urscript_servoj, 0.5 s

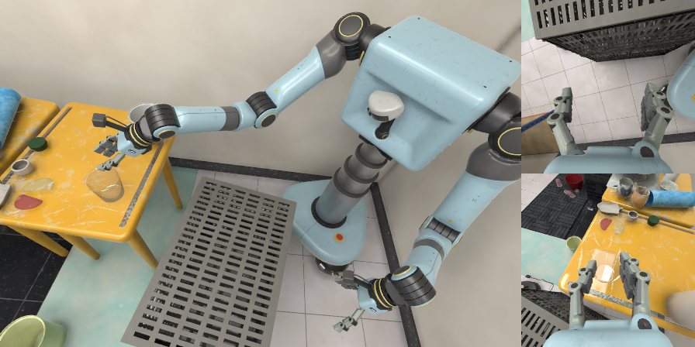R joints 56 11 61 -16 -64 -159, 785 -444 179, 67 -43 -61, -47 -88 11, 40. L joints 13 13 111 26 -95 124, 489 248 4, 33 -23 -92, -87 -45 -20, 104. Torso joints 291. Camera 792 120 756, -46 -37 -81, -74 66 12
servoj([0.9844, 0.1993, 1.0732, -0.2798, -1.1095, -2.7796]) # right
rq_move(157) # right
servoj([0.2241, 0.2318, 1.9398, 0.4541, -1.6556, 2.1578]) # left
rq_move(0) # left
set_torso([0.291])

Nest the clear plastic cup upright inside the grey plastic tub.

servoj([0.9961, 0.2032, 1.1115, -0.2712, -1.1403, -2.7907]) # right
servoj([0.2403, 0.2396, 1.9672, 0.4624, -1.6783, 2.1731]) # left
set_torso([0.272])
